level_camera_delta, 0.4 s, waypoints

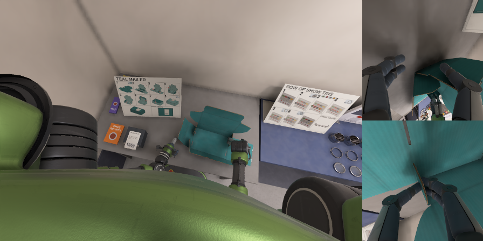R 328 942 247, -13 86 50, -90 -31 31, 0, tips 0 -9 144, 12 3 146, -12 7 146. L -25 944 222, 39 78 48, 22 -59 78, 71, tips 0 45 145, 12 -43 147, -12 -43 147. Base. Camera 1002, 0 92 39, 100 0 0

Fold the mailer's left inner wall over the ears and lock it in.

R499513495505500498501t500520491i500468475m500477487 L539495489514499500501t500500500i500500500m500500500
